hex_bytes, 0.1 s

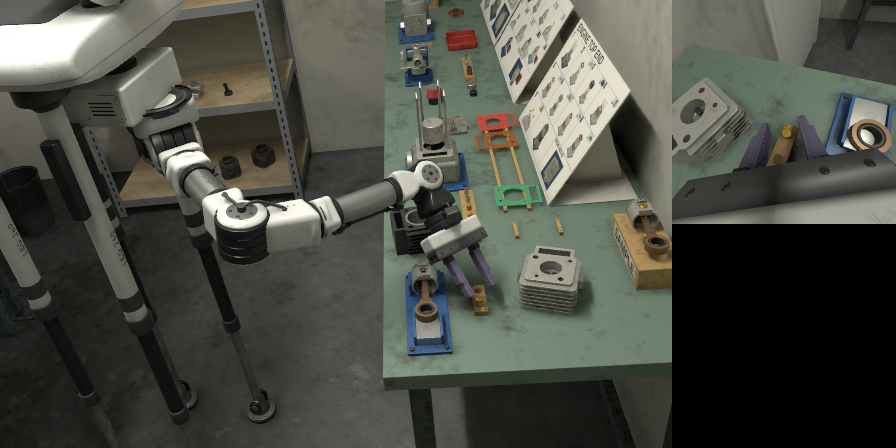R 140 854 964, 35 69 -63, -87 0 -49, 38. Base. Camera 912, -8 57 82, 99 15 0

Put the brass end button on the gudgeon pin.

7D8800827800800800A70800800800
